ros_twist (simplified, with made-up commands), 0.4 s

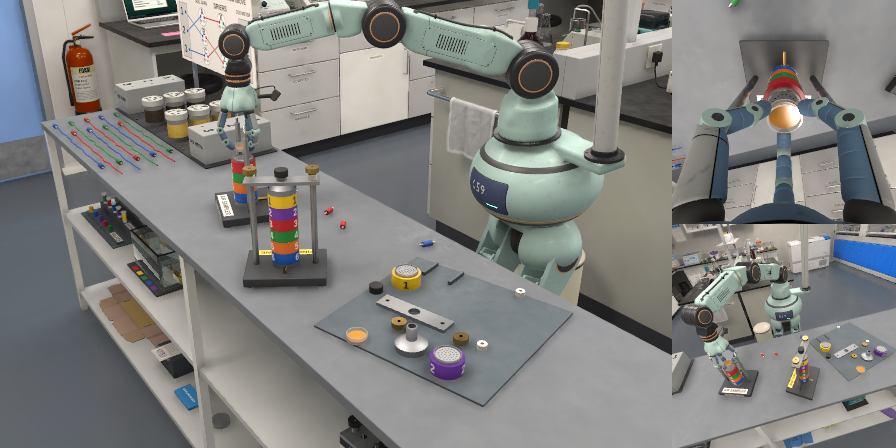R 627 -289 187, 0 0 -100, 66 75 0, 35, tips 0 -24 146, 22 13 147, -23 13 146. Base. Camera 1166 1331 783, -40 -81 -44, -89 45 -2

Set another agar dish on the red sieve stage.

twist: {linear: {x: 0.001, y: -0.003, z: -0.050}, angular: {x: 0.00, y: 0.00, z: 0.00}}
gripper: {position: 0.020}
thumb: {thumb_x: 0.000, thumb_y: 0.000, thumb_z: 0.000}
index: {index_x: 0.000, index_y: 0.000, index_z: 0.000}
middle: {middle_x: 0.000, middle_y: 0.000, middle_z: 0.000}
cmd_vel: {linear: {x: 0.000, y: 0.000}, angular: {z: 0.000}}
